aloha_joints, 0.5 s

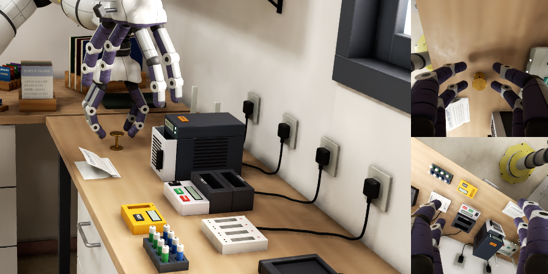R joints 152 23 -124 77 -38 100 86, 645 -234 317, 0 0 -100, -72 69 0, 202, tips 29 -117 235, 29 116 235, -29 116 235, -29 -116 235. L joints 143 37 -124 109 -53 81 71, 599 272 59, 0 1 -100, 97 26 1, 69, tips 29 47 235, 29 -47 234, -29 -47 234, -29 47 234. Torso joints 370. Camera 652 -1808 689, 11 95 -30, 99 -9 7
[2.498, 0.654, -2.164, 1.903, -0.933, 1.411, 1.242, 0.34, 0.029, 0.047, 0.235, 0.029, -0.047, 0.234, -0.029, -0.047, 0.234, -0.029, 0.047, 0.234, 2.659, 0.396, -2.168, 1.347, -0.656, 1.744, 1.494, 1.00, 0.029, -0.117, 0.235, 0.029, 0.116, 0.235, -0.029, 0.116, 0.235, -0.029, -0.116, 0.235, 0.370]

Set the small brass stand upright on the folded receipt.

[2.498, 0.655, -2.164, 1.903, -0.933, 1.411, 1.242, 0.19, 0.029, 0.030, 0.235, 0.029, -0.030, 0.234, -0.029, -0.032, 0.234, -0.029, 0.032, 0.234, 2.659, 0.396, -2.168, 1.347, -0.656, 1.744, 1.494, 1.00, 0.029, -0.117, 0.235, 0.029, 0.116, 0.235, -0.029, 0.116, 0.235, -0.029, -0.116, 0.235, 0.370]
